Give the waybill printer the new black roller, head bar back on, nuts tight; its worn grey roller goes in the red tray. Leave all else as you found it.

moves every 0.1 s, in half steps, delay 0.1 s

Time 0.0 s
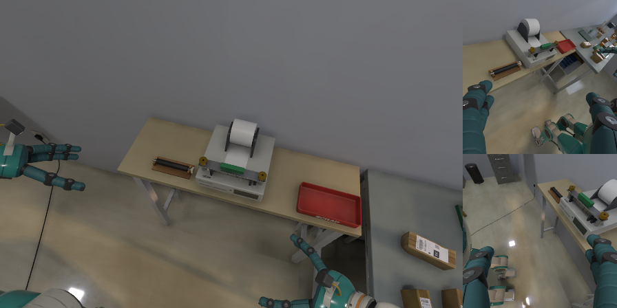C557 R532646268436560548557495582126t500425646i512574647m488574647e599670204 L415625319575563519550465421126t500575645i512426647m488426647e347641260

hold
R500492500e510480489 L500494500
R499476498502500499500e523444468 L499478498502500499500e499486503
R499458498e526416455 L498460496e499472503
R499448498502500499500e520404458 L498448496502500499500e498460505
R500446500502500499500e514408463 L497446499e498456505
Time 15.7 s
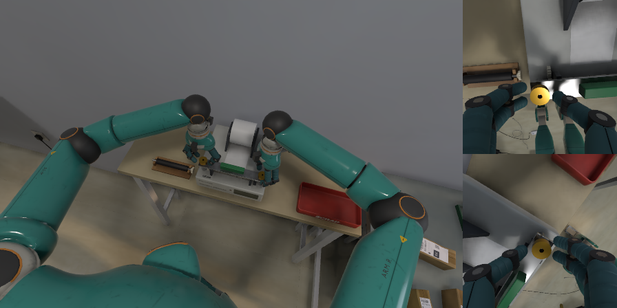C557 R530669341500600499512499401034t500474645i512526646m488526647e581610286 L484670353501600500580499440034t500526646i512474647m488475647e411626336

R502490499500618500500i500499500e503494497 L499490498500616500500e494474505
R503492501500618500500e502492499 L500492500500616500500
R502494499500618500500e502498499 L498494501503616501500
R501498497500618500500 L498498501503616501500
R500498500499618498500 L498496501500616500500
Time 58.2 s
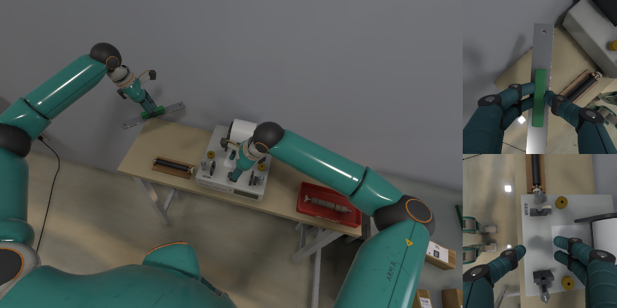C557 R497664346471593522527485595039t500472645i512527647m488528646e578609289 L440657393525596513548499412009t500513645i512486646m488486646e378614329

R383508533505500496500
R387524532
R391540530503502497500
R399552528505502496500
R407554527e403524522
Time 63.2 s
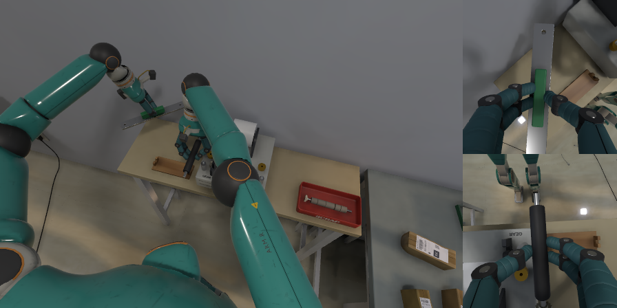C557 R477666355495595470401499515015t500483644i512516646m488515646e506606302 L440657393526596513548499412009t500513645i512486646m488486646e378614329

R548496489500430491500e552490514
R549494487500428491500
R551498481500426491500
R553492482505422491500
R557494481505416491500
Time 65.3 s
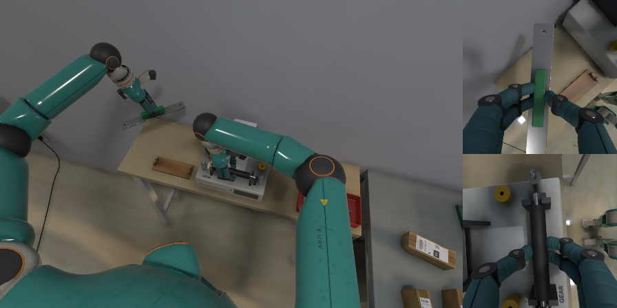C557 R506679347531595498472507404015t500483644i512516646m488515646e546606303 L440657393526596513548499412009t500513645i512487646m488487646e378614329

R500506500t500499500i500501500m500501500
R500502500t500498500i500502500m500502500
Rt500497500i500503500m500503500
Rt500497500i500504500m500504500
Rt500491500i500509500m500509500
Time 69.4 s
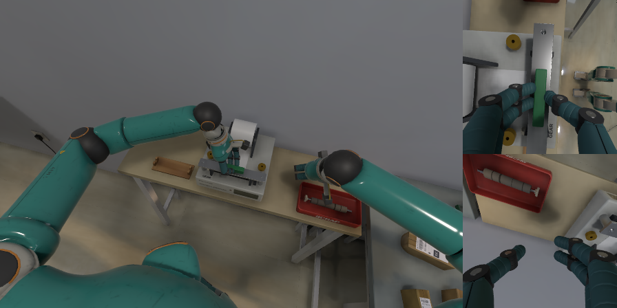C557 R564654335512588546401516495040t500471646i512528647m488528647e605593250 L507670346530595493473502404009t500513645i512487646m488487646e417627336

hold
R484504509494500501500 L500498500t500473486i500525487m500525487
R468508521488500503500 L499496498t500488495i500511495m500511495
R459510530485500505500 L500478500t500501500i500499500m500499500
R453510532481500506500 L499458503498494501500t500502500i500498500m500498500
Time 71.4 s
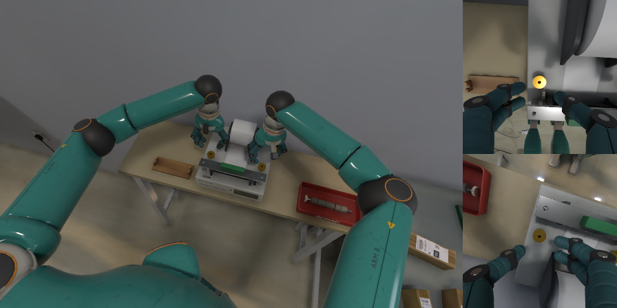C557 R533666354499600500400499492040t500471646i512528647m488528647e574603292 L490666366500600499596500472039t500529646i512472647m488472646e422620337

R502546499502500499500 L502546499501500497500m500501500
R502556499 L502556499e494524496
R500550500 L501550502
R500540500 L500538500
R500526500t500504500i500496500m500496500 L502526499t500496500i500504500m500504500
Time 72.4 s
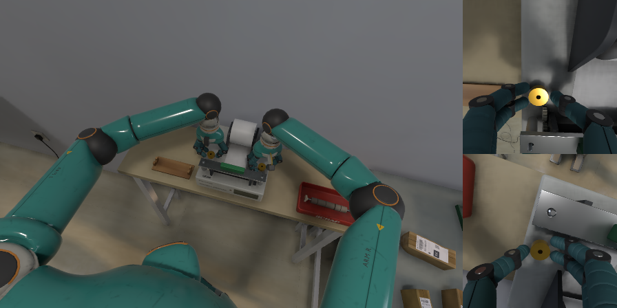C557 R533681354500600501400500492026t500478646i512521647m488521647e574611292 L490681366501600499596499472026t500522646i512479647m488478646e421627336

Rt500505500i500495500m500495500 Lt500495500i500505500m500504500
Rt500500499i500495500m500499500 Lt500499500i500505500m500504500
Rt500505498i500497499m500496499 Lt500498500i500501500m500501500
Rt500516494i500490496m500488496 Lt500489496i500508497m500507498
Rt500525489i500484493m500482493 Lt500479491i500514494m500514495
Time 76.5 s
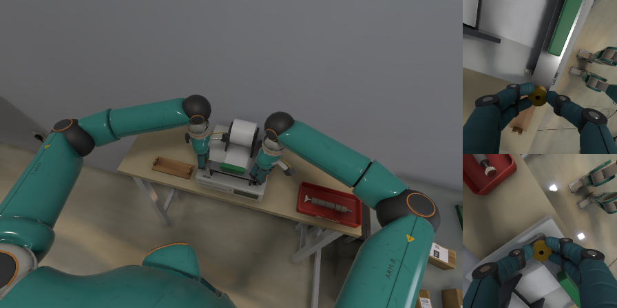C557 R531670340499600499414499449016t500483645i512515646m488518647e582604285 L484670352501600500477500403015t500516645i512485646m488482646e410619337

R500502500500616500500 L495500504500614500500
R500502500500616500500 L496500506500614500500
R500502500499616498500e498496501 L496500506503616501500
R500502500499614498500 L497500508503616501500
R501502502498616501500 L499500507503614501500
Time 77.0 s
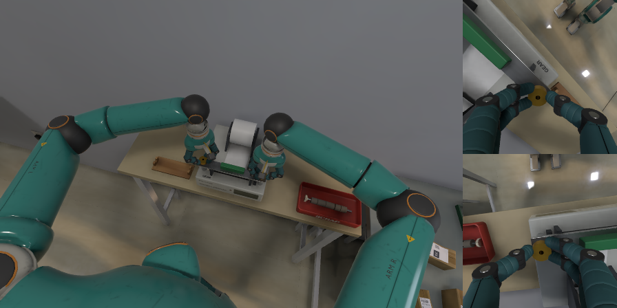C557 R531670340500600500415500553016t500483645i512515646m488518647e582604285 L483670352502600500403502476015t500516645i512484646m488482646e409617338

R501502502498616501500e499498503 L500500509503614501500e502484504
R501502502499616498500 L500500509503616503500
R501502502499616498500 L501500508503616501500
R501502502498616501500 L502500510503614501500
R501502502498616501500e498498501 L504500509503614501500
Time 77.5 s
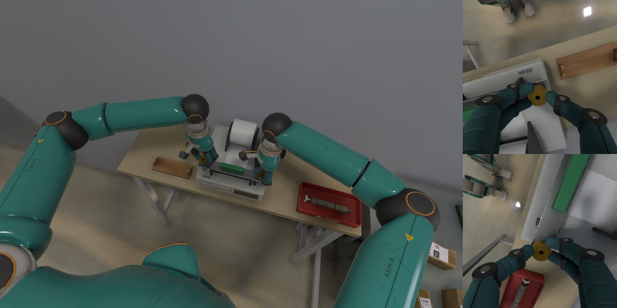C557 R530670340499600500519500598016t500483645i512515646m488518647e582605286 L483670353502600499442502582015t500516645i512484646m488482646e409614338

R501502502497616499500 L503500507503614501500t500477489m500521491
R501502502497614499500 L505500506503616501500
R501502502498614501500 L505500506503616501500
R501502502500616500500e500498500 L507500506504614500500
R501502502500616500500t500519492i500487495m500482493 L506500504504614500500t500482492i500515494m500517493
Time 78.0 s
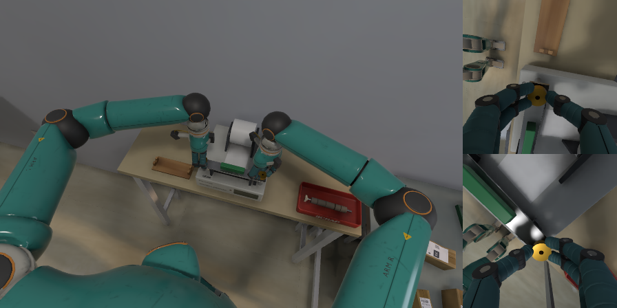C557 R530670341499600500592501539016t500483645i512515646m488518646e581604286 L484670353501600499536501593015t500516645i512484646m488482646e410613338

R503502501498616501500t500507498i500495499m500494498 L505500502503616501500t500494498i500505498m500506498e503488501
R503502501498608501500t500499500i500501500m500501500 L505500502503608501500t500501500i500499500m500499500
R501502502500566500500t500498500i500502500m500502500 L505500502502566499500t500502500i500498500m500498500
R500502500500524500500t500497500i500503500m500503500 L503500503502524499500t500503500i500498500m500498500
Rt500496500i500504500m500504500 Lt500504500i500497500m500497500
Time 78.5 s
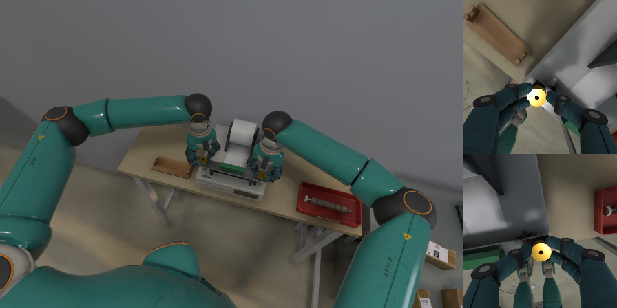C557 R530670341500600500590500457021t500480646i512517646m488520647e581605286 L484670353501600500594499535021t500518645i512481647m488479646e411611339

Rt500494500i500508500m500506500 Lt500507500i500494500m500495500
Rm500504500 Lt500506500i500493500m500495500
Rm500502500 Lt500505500i500496500m500496500
R500500500500492500500i500502500 L499500498499492498500m500499500
R500496500500450500500e502492499 L497498497499450498500m500502500
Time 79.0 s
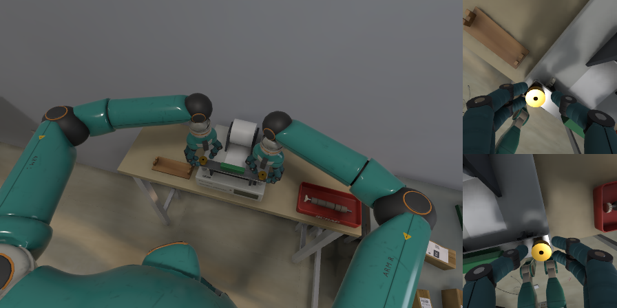C557 R530670341499600499591500458034t500474646i512525646m488525647e581605286 L485670354502600500593498537035t500526645i512475647m488472647e410611339

R501492497500406500500 L495494498497406499500
R501488497500388500500 L496492500497386499500
R501490497500384500500 L497492499497382499500e500496500
R501492497501382502500 L500492500497382499500
R501494497501382502500e503492497 L500492500497382499500
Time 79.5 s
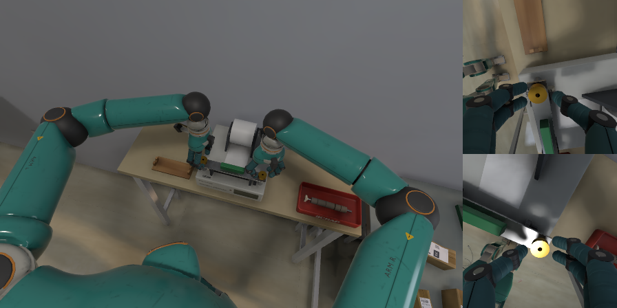C557 R530668340500600499589501545034t500474646i512525646m488525647e582603286 L484668353502600500529500596034t500526645i512475647m488475647e409611339

R501498497500382500500 L497498499498382501500
R500498500502382499500 L498498501498382501500
R500502500500382500500 L499500498499382498500
R503500501500382500500 L499500498499382498500e497504499
R503500501500382500500 L499500498497382499500
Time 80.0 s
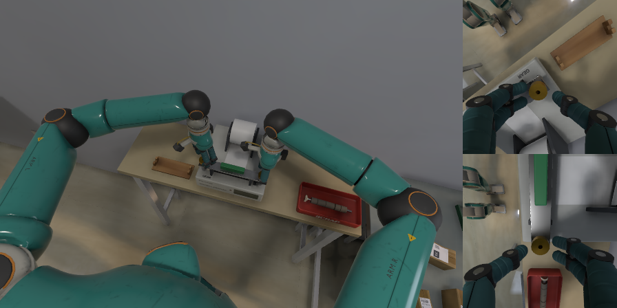C557 R531667340499600499487501599034t500474646i512525646m488525647e582603285 L483668353501600500419501559034t500526645i512475647m488475647e409613338

R502500499500384500500e500496500 L499500498497382499500
R500502500500384500500 L499502498497382499500
R501498502501382502500 L500500500499382498500
R501500502500382500500 L502500499499382498500e500504500
R501500502500384500500e499496503 L501502497497382499500
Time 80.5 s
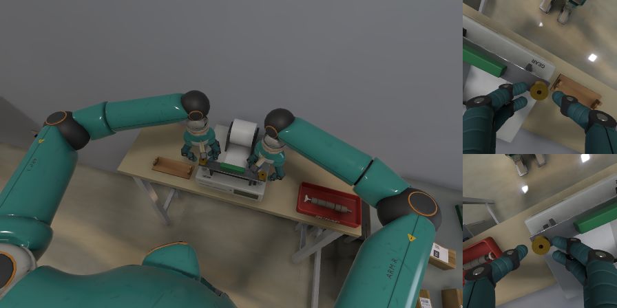C557 R531667340499600499410500543034t500474646i512525646m488525647e582604285 L483668353502600500407501463034t500526645i512475647m488475647e409615338

R499500503500382500500 L501500497497382499500
R501500502500382500500 L502500499497382499500
R500502500501382502500 L502502499499382498500
R498504501501382502500e500498500 L500506500498382501500
R498506501502384499500 L500506500497382499500
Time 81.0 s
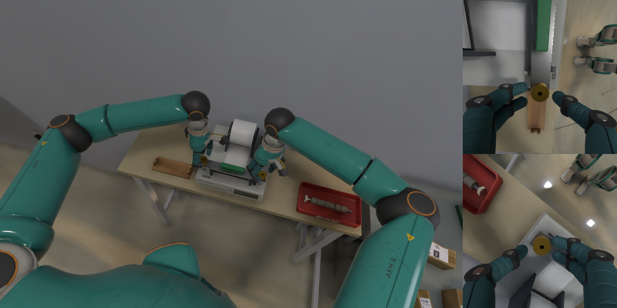C557 R531668341499600499422499438034t500474646i512525646m488525647e582604286 L484668352502600500493500400034t500526645i512475647m488475647e410618338

R499508503502384499500 L501508502499382498500e501510497
R498510501500382500500 L502510499500382500500e503510497
R500508500500382500500t500504500i500496500m500495500 L503508501498384501500t500497500i500504500m500504500e505514496
R499506498500382500500t500505500 L501506502497382499500t500496500i500505500m500505500e503518497
R497502499500390500500t500505500i500496500m500494500 L501502502499390498500i500505500m500505500
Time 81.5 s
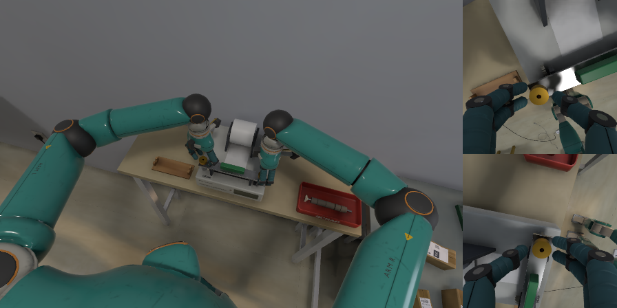C557 R531670341500600499532499405028t500477646i512523646m488522647e582605286 L484670353501600499592498460029t500524645i512477647m488477647e411622337

R498500501500432500500t500505500i500496500m500494500 L500500500500432500500t500496500i500505500m500505500
R500500500500476500500t500505500i500496500m500494500 L500500500500476500500t500496500i500505500m500505500
Rt500505500i500496500m500498500 Lt500496500i500505500m500505500
Rt500500499i500496500m500500499 Lt500501500i500505500m500501500
Rt500506498i500497499m500495498 Lt500496499i500503499m500504499
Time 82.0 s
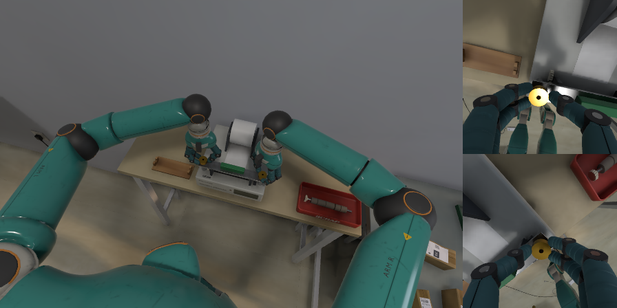C557 R530670341500600499559500419021t500480646i512518647m488519647e582605286 L484670353502600500599498489021t500521645i512483647m488482647e411624337

Rt500516493i500490496m500486495 Lt500486495i500510496m500512496
Rt500521491i500487495m500483494 Lt500476490i500517493m500518493
R502500499 Lt500475488i500519492m500520491
Rt500519492 Lt500480491i500515494m500517493
Rt500520491i500487495m500484494 Lt500483493i500513495m500516494
Rt500523490i500485494m500482493
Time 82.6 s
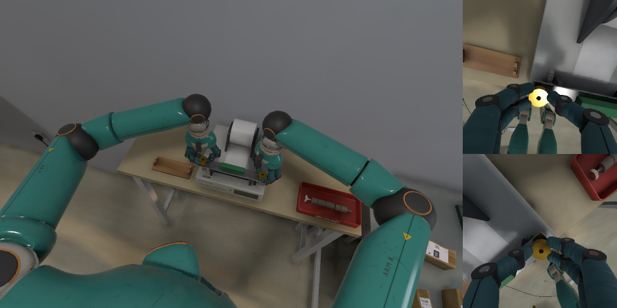C557 R530670341500600499559500419017t500482645i512517646m488517646e582605286 L484670353502600500599498489017t500518645i512485646m488483646e411624337

Rt500525488i500483493m500480492
R502500499500528500500t500526487i500482493 L499500498500526500500
R504500498500574500500m500479492 L499500498500574500500
R504500500500606500500e502496499 L499500498501608502500
R504500500500618500500 L499500498503616501500
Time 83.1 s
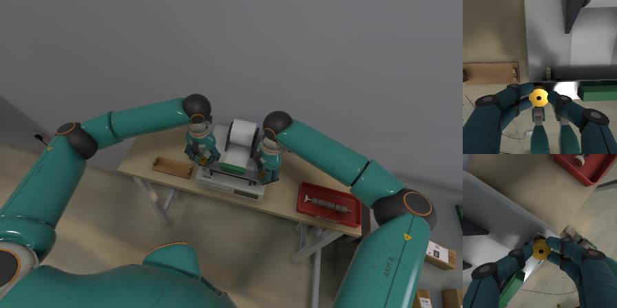C557 R531670341499600499504499400016t500483645i512516646m488517647e582605286 L484670353501600500576499435017t500518645i512485646m488483646e411622337

R504500498500620500500 L497500499503618501500t500480491i500515494m500517493e493482503
R502500499500620500500 L497500499503618501500t500477489i500517493m500519492
R502500499499618498500 L496500500501618502500t500475488i500519492m500521491
R502500499499618498500e500496500 L496500502501618502500
R502500499500618500500 L496500502503618501500
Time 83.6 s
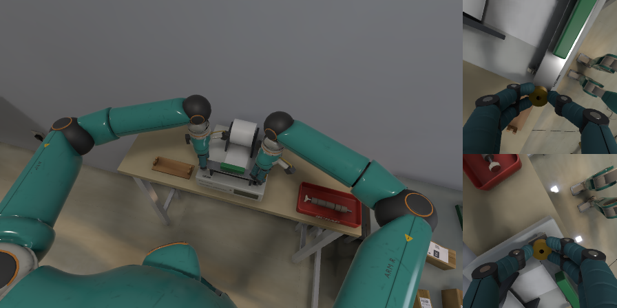C557 R531670340500600500412499453016t500483645i512516646m488517647e582605286 L484670352502600499475500403017t500518645i512485646m488483646e410619338

R502500499500618500500 L495498504503618501500
R502500499500618500500e500498500 L495498504503618501500
R500500500499618498500 L496500506503618501500
R501500502499618498500 L496500506503618501500
R501500502500620500500 L499498507503616501500e499484503
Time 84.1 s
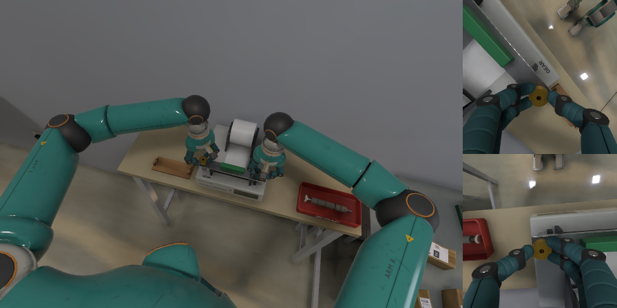C557 R531670340500600499413500549016t500483645i512517646m488517647e582605285 L483670352502600499405501469017t500518645i512485646m488483646e409616338

R501500502500620500500e502496499 L499498507503616501500
R501500502500618500500 L500498509503618501500
R502500504500618500500 L501498508503618501500
R502500504498618501500 L503498507503618501500
R503500503498618501500e498496501 L503498507503618501500
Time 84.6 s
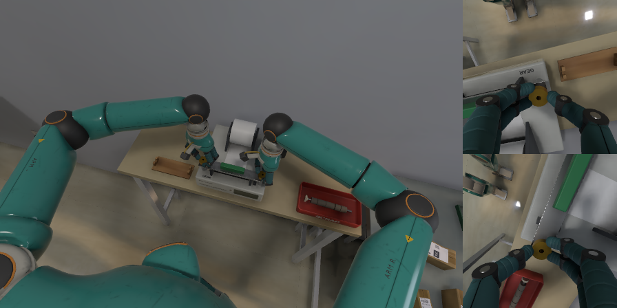C557 R530670340499600499517501598016t500483645i512516646m488516647e582606285 L483671353501600499439501579017t500518645i512485646m488483646e409614338

R503500503499620498500 L503498507503618501500
R503500503499620498500 L504498505502618499500
R503500503500618500500 L504498505502618499500e501488502
R503500503500618500500 L506498504504618500500
R503500503500618500500e500496500 L505498502504618500500
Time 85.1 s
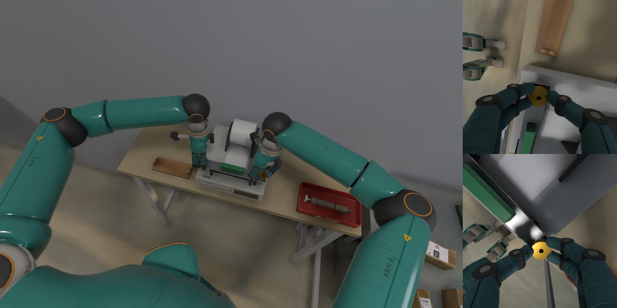C557 R530670340499600500596501527016t500483645i512516646m488516647e582606286 L483671353501600500545500590017t500518645i512485646m488483646e410611339

R505500502500620500500t500513495i500491497m500489496 L505498502502618499500t500487495i500510497m500511496
R505500502500620500500t500499500i500499500m500499500 L504498500502618499500t500499500i500501500m500501500
R504500500498592501500t500499500i500502500m500501500 L504498500503592501500t500502500i500499500m500499500
R503500501500544500500t500499500i500503500m500503500 L503500501501544502500t500503500i500498500m500498500
Rt500498499i500504500m500504500 L502500499500512500500t500503499i500497499m500497499
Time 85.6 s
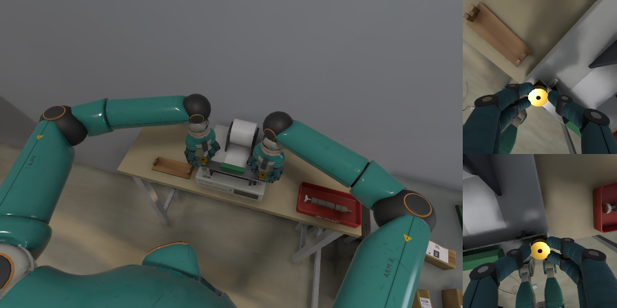C557 R531670340499600500589500454022t500479646i512518646m488517647e582606286 L484670353501600500594499535022t500520645i512482647m488480647e410611339

R500502500500500500500t500495499i500507500m500509500 Lt500506500i500493500m500494500
Rt500495500m500507500 Lt500504500i500493499
R500500500t500496500 Lt500503501m500497500
Li500498500
R500498500500474500500 L498498501500472500500
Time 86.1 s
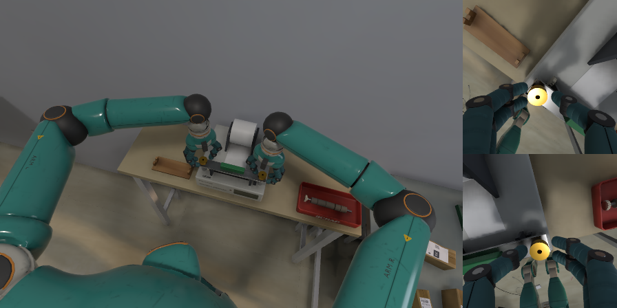C557 R531670340499600499590500456034t500473645i512525646m488525647e582606286 L484670353502600500593499537033t500525646i512475646m488475647e410611339

R500496500500426500500e500490500 L498496501499426498500t500501500
R499492498500394500500t500501500 L500494500497394499500
R499490498500384500500 L500492500497384499500e500494500
R499492498500382500500 L498492501497382499500
R502492499501380502500 L498490501499382498500
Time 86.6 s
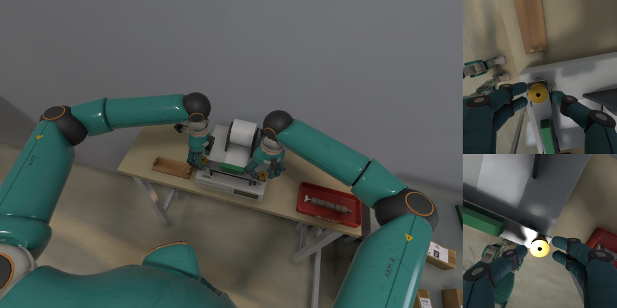C557 R531668340500600499590500543034t500474645i512525646m488525647e582605286 L484669353502600500529500596034t500526646i512475647m488475647e409610339

R502496499501382502500e504496498 L498494501497382499500
R500498500500382500500 L499498498497382499500
R500498500500382500500 L499500498497382499500
R502498499501382502500 L500500500497382499500e500500500
R502500499501382502500 L500500500498382501500
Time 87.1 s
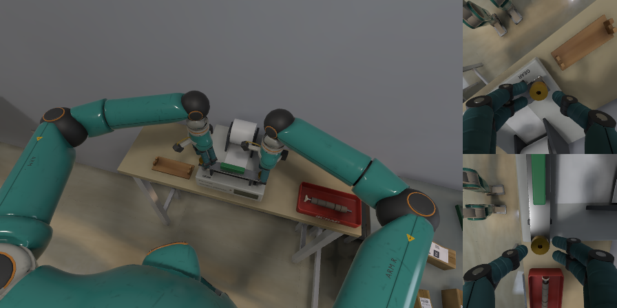C557 R531667340499600499501501600034t500474645i512525646m488525647e583605285 L483668353502600499427502568034t500526646i512475647m488475647e409612339

R502500499502382499500e500494500 L499500498500382500500
R501500502502382499500 L499500498499382498500
R501500502500382500500 L497500499497382499500
R501500502500382500500 L499500498497382499500
R501500502500382500500e498496501 L502500499499382498500
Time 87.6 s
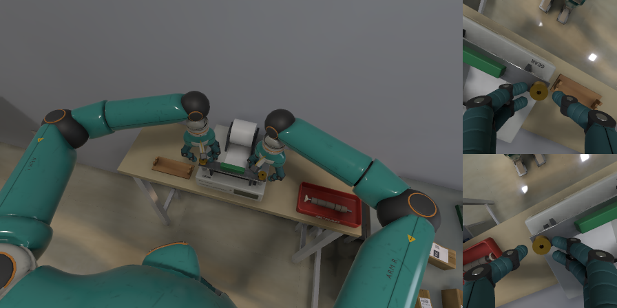C557 R531667340499600499411500545034t500474645i512525646m488525647e583605285 L483668353501600500407501464034t500526646i512475647m488475647e409614338

R500500500500382500500 L502500499499382498500
R498500501500382500500 L501500497497384499500e502502499
R499502503500382500500 L501502497497382499500
R501502502500382500500 L503502501499382498500
R500506500501382502500e500500500 L502506499499382498500
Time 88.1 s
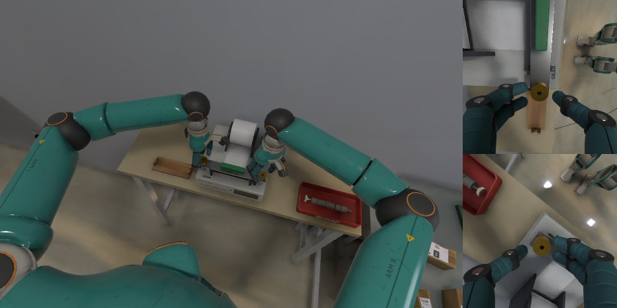C557 R531668341500600499428499430034t500474645i512525646m488525647e582605286 L484668352502600500503500400034t500526646i512475647m488475647e410616338

R498508501501382502500 L500508500497382499500
R498508501502382499500 L501508502497382499500
R498510501502382499500 L501510502497382499500e504512498
R500506500500382500500t500504500i500496500m500494499 L503508501499382498500t500495500i500505500m500505500e502510499
R500502500500382500500 L500504500500382500500
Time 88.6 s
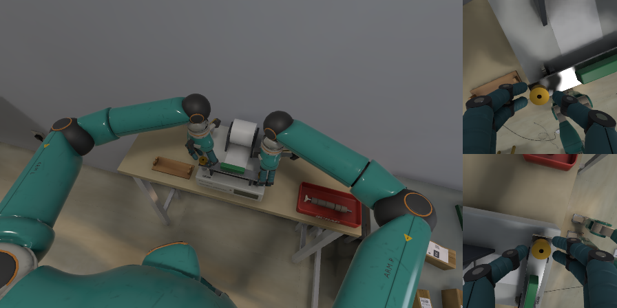C557 R531670341500600499520500402032t500475645i512524646m488525647e582606286 L484670353502600500586498449033t500525646i512475647m488476647e410620337

R499502498500408500500t500504501m500495500 L500500500498410501500t500495500i500505500m500505500
R500500500500456500500t500504500i500496500m500496500 L500498500500456500500t500495500i500505500m500505500
Rt500505500i500496500m500496500 L500500500500488500500t500495500i500505500m500505500
Rt500505500m500495500 Lt500495500i500505500m500505500
Rt500500499i500496500m500501500 Lt500500499i500505500m500500499
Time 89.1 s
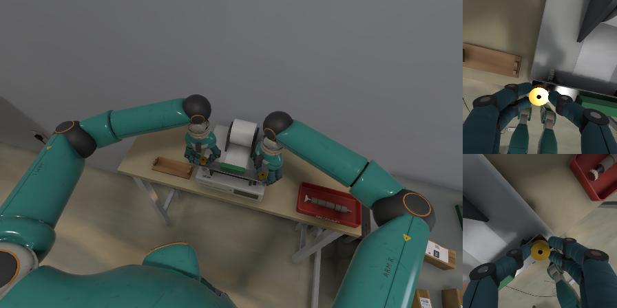C557 R531670341500600499558500419021t500480646i512518646m488519647e582606286 L484670353502600500599498489020t500519646i512483647m488482647e411622337

R500500500t500499500i500496501 Lt500494498i500504499m500505499
R500500500500508500500m500500499e502492499 L500502500500510500500t500484494i500511496m500512496
R500500500500550500500i500495500e502492499 L500500500500550500500t500480491i500514494m500516494
R502500499500594500500t500504499i500497499m500497499 L500500500503594501500t500481492
R500500500500612500500t500512496i500492497m500491498 L498500501503614501500t500481492i500514494m500515494
R500500500500616500500t500518493i500489495m500487496 L498500501501618502500t500480491i500515494m500516494
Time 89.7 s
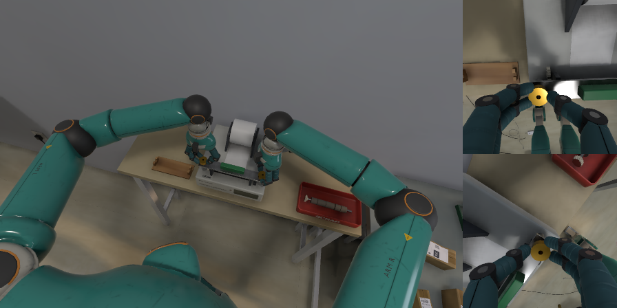C557 R531670341500600499515500401020t500480646i512514647m488519646e582606286 L484671352501600500583499444016t500517645i512484646m488483646e410620337

R498500501500618500500t500520491i500486493m500484494e500498500 L498500501501618502500t500478490i500517493m500518493e496482502
R498500501500620500500t500521490i500485493m500482493 L498498501502618499500t500475488i500518492m500520492
R498498501500620500500t500522489i500483492m500480492 L498498501502618499500t500474487i500519491m500521491
R499498503500618500500t500523489m500479491 L499500503501618502500t500477489i500517493m500519493
R497498503500618500500i500482492m500478491e498496501 L499500503501618502500t500482493i500514495m500515495
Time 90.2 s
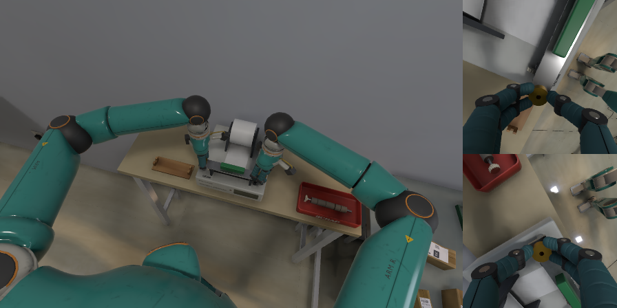C557 R532670340499600499412499453015t500483644i512512646m488519646e583606285 L484671352501600500475500403016t500517645i512484646m488484646e410617338

R498498505500618500500 L499498503503618501500t500480491i500514494m500515494
R501498506502618499500 L499500503502618499500t500478490i500516493m500518493
R501498506501618497500 L500500504501618502500t500479490m500517493
R503498507499620498500e498496501 L500500504501618502500t500482492i500514494m500515494e499484503
R505498506500620500500e500494500 L500500504503618501500t500479490i500516493m500517493
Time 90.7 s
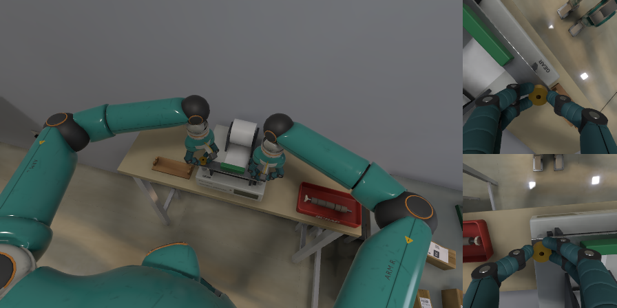C557 R530670339499600498419500559014t500483644i512511645m488519646e582606285 L483671352501600499402501480016t500517645i512484646m488483647e409614338

R505498506502620499500e502496499 L500498504503620501500t500477489i500518492m500519492
R507498506501620497500e500498500 L502498504501618502500t500474487i500520491m500521491
R509498505499620498500i500484493m500477491 L502500504501618502500
R509498505499618498500 L502498504503618501500
R510498502499618498500 L502498504503618501500
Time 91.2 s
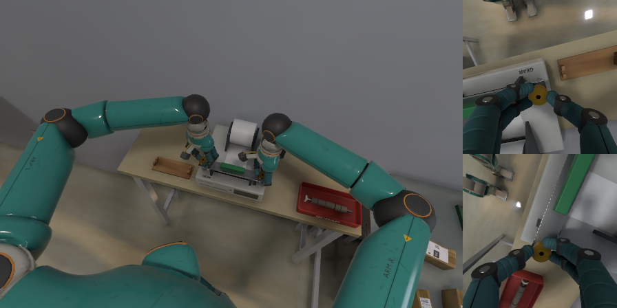C557 R529670340499600499506501600014t500483644i512511646m488518646e582607286 L483671353502600499431501572016t500516645i512484646m488483647e409612338

R509498500499620498500e502496499 L503498503503618501500
R511500500499620498500e502494499 L503498501503618501500
R510498498497620499500e502498499 L503498501503618501500
R509498496497620499500e502500499 L503498501503618501500
R506500495497620499500t500518492i500488495m500483494e504500498 L503498501503618501500t500481492i500515494m500516494
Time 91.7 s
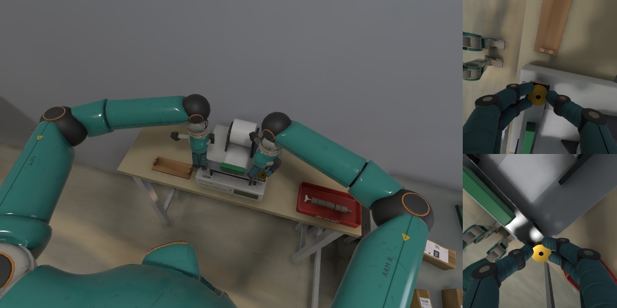C557 R530670341499600500593501538014t500483645i512511646m488518646e582607286 L484671353502600499535500594016t500516645i512484646m488483647e410611339

R506498495497618499500t500506498i500496499m500494499e503500497 L502498499503618501500t500494497i500505498m500506498
R504498494498610501500t500499500i500501500m500501500e503502497 L502498499503610501500t500501500i500499500m500499500
R502500495500568500500t500499500i500502500m500502500 L500498500503568501500t500502500i500498500m500498500
R499500494499524498500t500498500i500503500m500504500 L500500500502524499500t500503500i500497500m500497500
Rt500497500i500504500m500504500 Lt500504500i500497500m500497500
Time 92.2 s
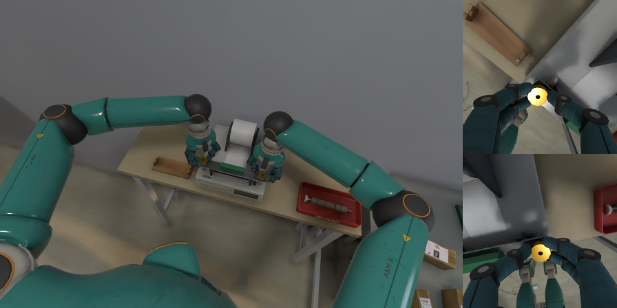C557 R531670341499600500589501454019t500480645i512513646m488520646e582607286 L484671353501600500594499534021t500519645i512481647m488480647e410610339

Rt500494500i500513500m500505500 L500500500500500500500t500507500i500493500m500494500
Rt500493500i500514500m500503500 Li500495500m500494499
Rt500497500i500512500m500502500 Lm500497499
R502500499500492500500i500504500 L500500500500492500500
R500498500501450502500i500499500 L500498500500450500500m500501500
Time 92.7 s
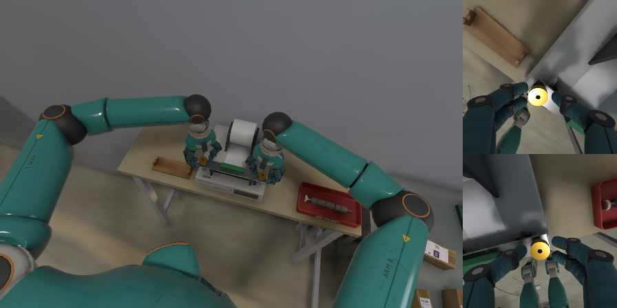C557 R531670340500600499590500455036t500473646i512528646m488525647e582607286 L484671353502600500593499536034t500526645i512475647m488474646e410610339

R499494498501406502500 L498494501497406499500
R499492498500386500500 L498492501497386499500e498496501
R499490498500382500500 L498492501497382499500
R500490500500382500500e500488500 L498490501499382498500
R502492499500382500500e502488499 L497492499499382498500
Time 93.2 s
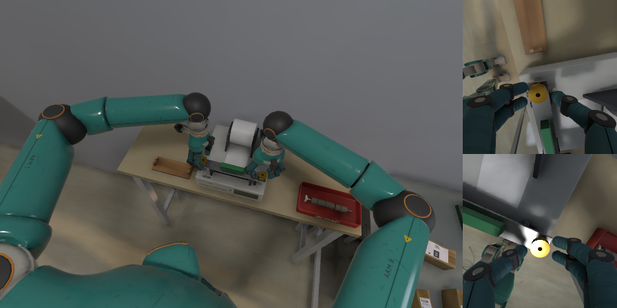C557 R530669340499600499590501543034t500473646i512526646m488525647e582606286 L484669353502600499529500596034t500526645i512475647m488475646e409610339

R502496499500382500500e501494497 L499496498497382499500
R501500497500382500500 L499500498497384499500
R502498499501382502500 L500498500497382499500
R502502499500382500500 L499502498497382499500
R501500502502382499500e500496500 L499500498497382499500e500502500
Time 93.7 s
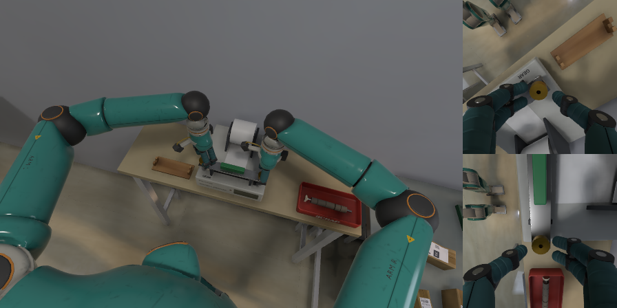C557 R531668340499600499501501600034t500473646i512525646m488525647e583606285 L483668353502600499427502568034t500526645i512475647m488475646e409612338

R501498502501382502500 L499498498497382499500
R503500501500382500500 L499500498499382498500
R503502501500382500500 L500502500499382498500
R500500500500382500500e499494503 L500500500497382499500
R499498503500382500500 L499500498497382499500e503502501
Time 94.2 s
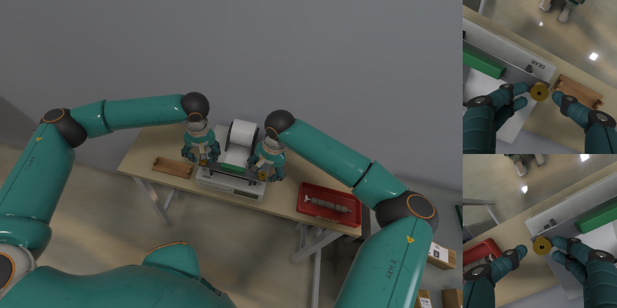C557 R531668340499600499411500545034t500473646i512525646m488525647e582605285 L483668353502600500407502464034t500526645i512475647m488475646e409613338

R499498503500382500500 L501500497497382499500
R498500501501382502500 L502498499497382499500
R500504500501382502500 L502502499497382499500
R501504502502382499500 L502504499500382500500
R499506503502382499500e498496501 L502506499500382500500e502506499
